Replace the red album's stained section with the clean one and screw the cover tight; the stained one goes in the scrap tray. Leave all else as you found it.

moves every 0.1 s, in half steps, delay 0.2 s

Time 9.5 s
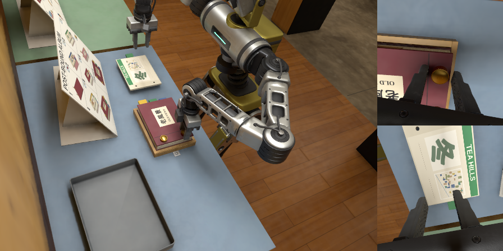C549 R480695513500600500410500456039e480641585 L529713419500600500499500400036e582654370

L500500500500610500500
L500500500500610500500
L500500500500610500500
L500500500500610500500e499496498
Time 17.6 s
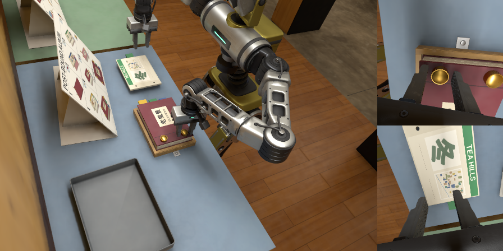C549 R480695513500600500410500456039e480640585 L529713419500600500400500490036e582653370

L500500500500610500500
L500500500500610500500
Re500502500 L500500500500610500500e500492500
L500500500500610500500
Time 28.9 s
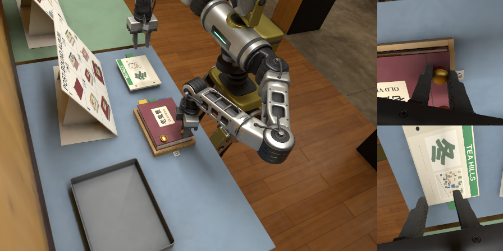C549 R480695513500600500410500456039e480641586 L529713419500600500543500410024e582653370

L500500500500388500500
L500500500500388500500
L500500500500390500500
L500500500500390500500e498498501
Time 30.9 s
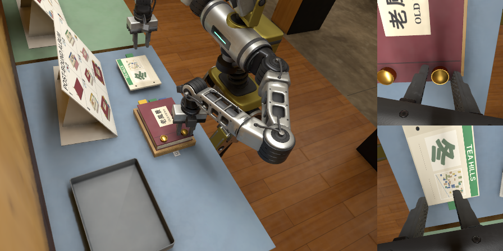C549 R480695513500600500410500456039e480641586 L529713419500600500600500497036e582653370

L500500500500610500500
L500500500500610500500e498496501
L500500500500608500500
L499500498500608500500
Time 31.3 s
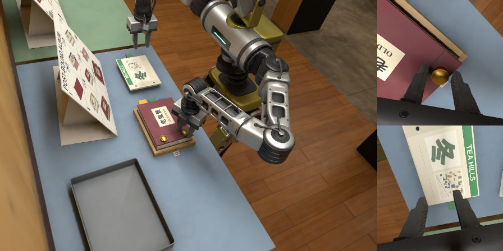C549 R480695513500600500410500456039e480641586 L529713419500600500566500425036e582653370

L500500500500610500500
L500500500500610500500e499494498
L500500500500608500500
L500500500500608500500
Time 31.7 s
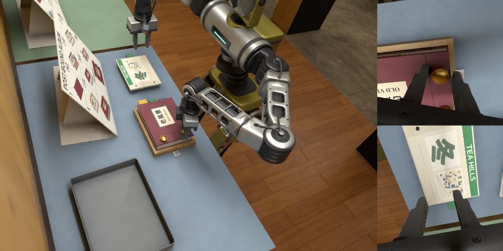C549 R480695513500600500410500456039e480641585 L529713419500600500490500401036e582653370

L500500500500610500500
L500500500500610500500e499496498
L500500500500608500500
L500500500500608500500
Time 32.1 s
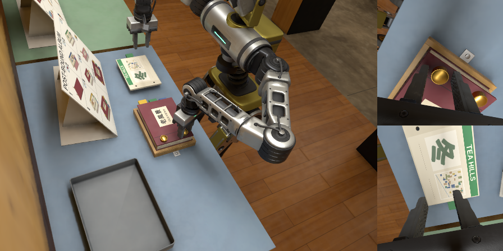C549 R480695513500600500410500456039e480641585 L529713419500600500420500440036e582653370

L500500500500610500500
L500500500500610500500e499496498
L500500500500608500500
L500500500501608502500
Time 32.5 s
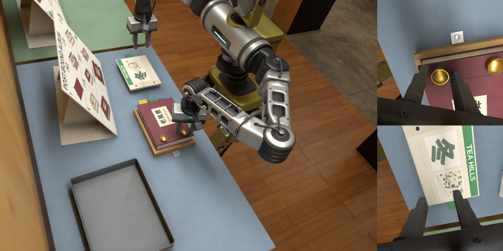C549 R480695513500600500410500456039e480641585 L529713419501600500402500517036e582652370

Re501500502 L500500500500610500500e502496499
L500500500500610500500
L500500500500608500500
L500500500500608500500
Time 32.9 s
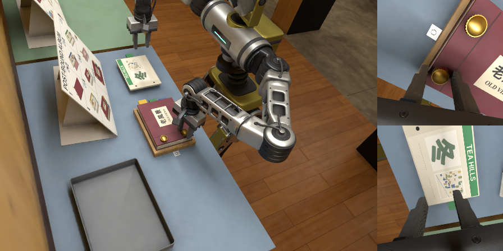C549 R480695513500600500410500456039e480641586 L529713419500600500446500584036e582652370

L500500500500602500500e500494500
L500500500501564502500
hold
L500500500500504500500
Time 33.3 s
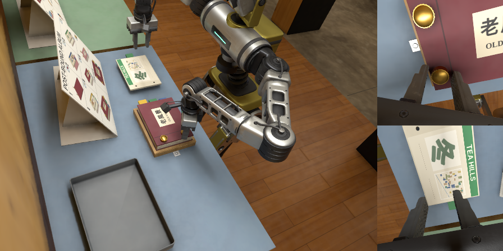C549 R480695513500600500410500456039e480641586 L529712419500600500512500599036e582651370

hold
hold
L500500500500498500480
hold
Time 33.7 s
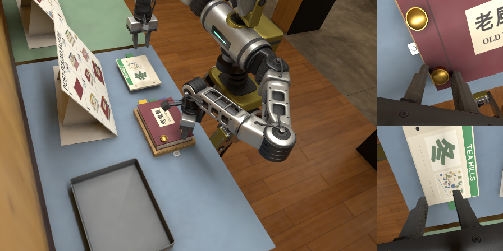C549 R480695513500600500410500456039e480641586 L529712419500600500512500599036e582651370

hold
hold
hold
hold
hold
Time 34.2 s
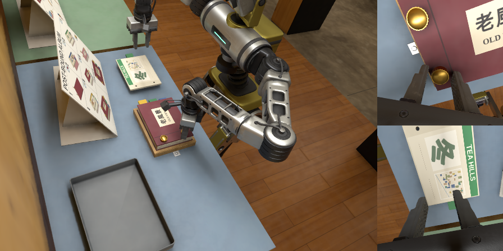C549 R480695513500600500410500456039e480641586 L529712419500600500512500599024e582651370

hold
L500500500500492500500
L500500500500454500500
L500500500500414500500
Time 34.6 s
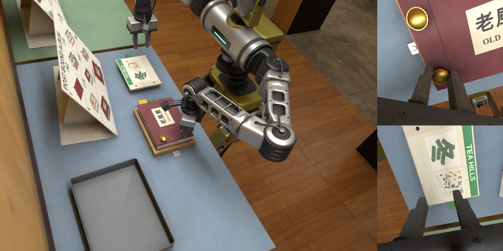C549 R480695513500600500410500456039e480641586 L529712419500600500509500600024e582651370

L500500500500396500500
L500500500500392500500e502500499
L500500500500392500500
L500500500500392500500
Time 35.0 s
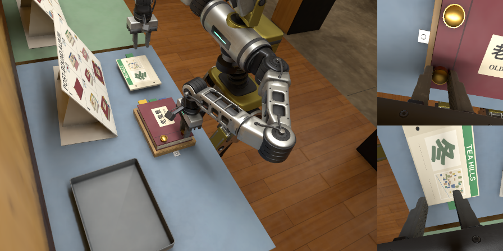C549 R480695513500600500410500456039e480641586 L529712419500600500434500575024e582652370

L500500500500392500500e501500502
L500500500500390500500
L500500500500390500500
L500500500500392500500e501500502
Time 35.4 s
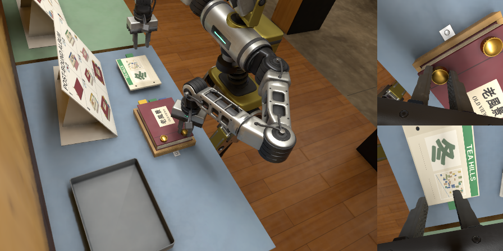C549 R480695513500600500410500456039e480641586 L529712419500600500400500502024e582652370

L500500500500392500500
L500500500500390500500
L500500500500390500500e499500498
L500500500500392500500
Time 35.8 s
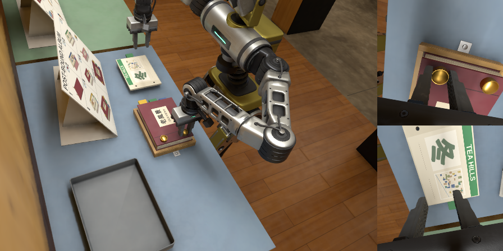C549 R480695513500600500410500456039e480641586 L529712419500600500430500429024e582653370

L500500500500392500500
L500500500500392500500e499498498
L500500500500392500500
L500500500500390500500
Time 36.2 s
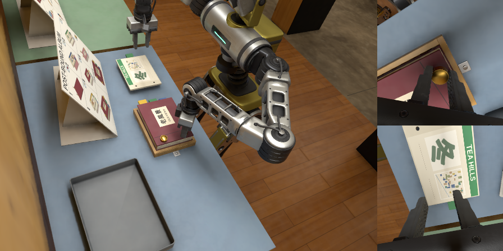C549 R480695513500600500410500456039e480641586 L529712419500600500504500400024e582653370

L499500498500390500500
L499500498500392500500e498500501
L499500498500392500500
L500500500500390500500
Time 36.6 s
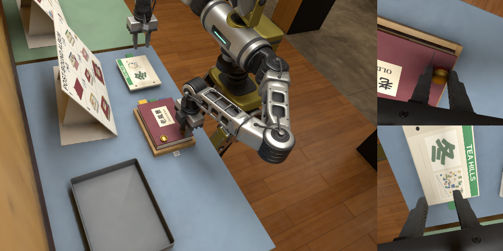C549 R480695513500600500410500456039e480641586 L529712419500600500569500427024e582653370

L500500500500390500500
L500500500500392500500e498498501
L500500500500392500500
L500498500500398500500
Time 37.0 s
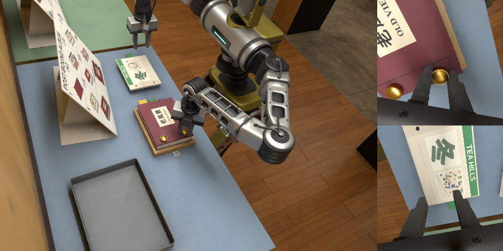C549 R480695513500600500410500456039e480640586 L529712419500600500600500501024e582654370

L500490500500436500500
L500484500
L500488500
L500496500500500500500
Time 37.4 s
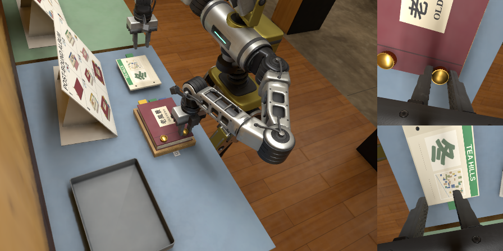C549 R480695513500600500410500456039e480640585 L529710419500600500588500547024e582653370

L500498500
hold
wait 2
L508496486
L519494469
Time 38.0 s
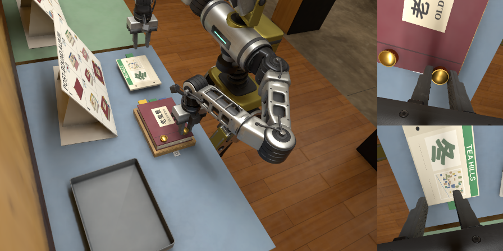C549 R480695513500600500410500456039e480640586 L529710419500600500588500548024e582653370

L532498447
L538508437
L529530454
L513550479
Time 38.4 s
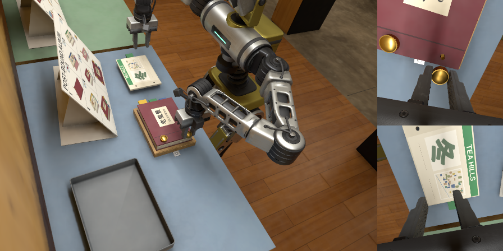C549 R480695513500600500410500456039e480640586 L534709411500600500588500547024e595653369

L503560494e504514500
L502558499e494510501
L501550502
L498540501
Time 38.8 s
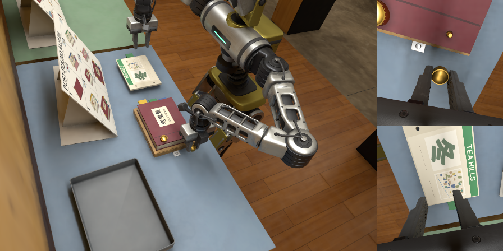C549 R480695513500600500410500456039e480641586 L537720406500600500588500547024e598656370

L500522500
L500506500500500500514
hold
hold
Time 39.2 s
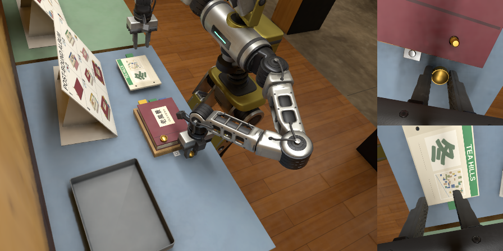C549 R480695513500600500410500456039e480641586 L537727406500600500588500547024e597658370

hold
L500496500
L500482500
L500462500
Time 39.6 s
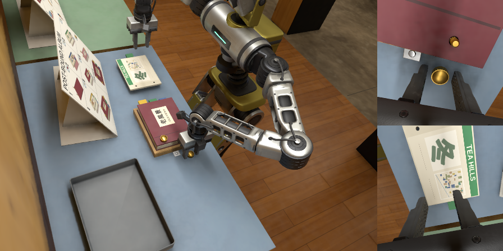C549 R480695513500600500410500456039e480641586 L537727406500600500588500547038e597658370

L500440500
L500430500
L500438500
L500454500500508500500
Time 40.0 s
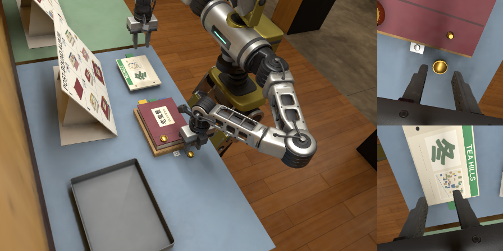C549 R480695513500600500410500456039e480641585 L537715406500600500588500547038e599654370

L500474500500546500500
L500492500500588500500
L500500500500606500500e499496498
L500502500500610500500
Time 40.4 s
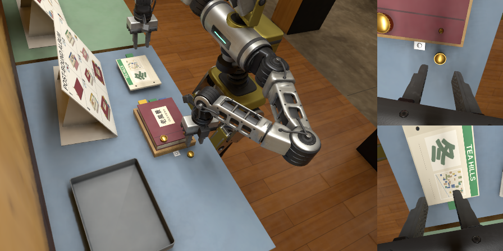C549 R480695513500600500410500456039e480641585 L537709406500600500600500505038e599653370

L500500500500610500500
L500500500500610500500
L500500500500610500500
L500502500500612500500e499496498
